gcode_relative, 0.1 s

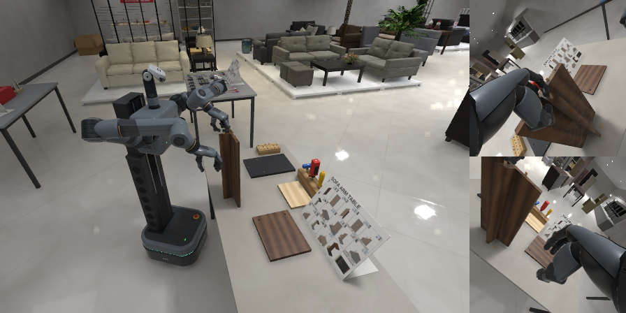R 493 -342 1158, 2 0 -100, 82 58 2, 45, tips 17 16 124, 26 78 124, 6 78 124, -15 78 121. L 473 -61 1190, 13 -2 -99, -99 4 -13, 5, tips 17 -30 107, 25 -60 105, 6 -44 74, -13 -40 67. Base. Camera 831 -1157 1799, -21 80 -56, 97 25 -1

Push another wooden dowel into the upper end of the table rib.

T2 G91 G1 X0.1 Y0.0 Z-0.7 A0.0 B0.0 C0.0 S9.8
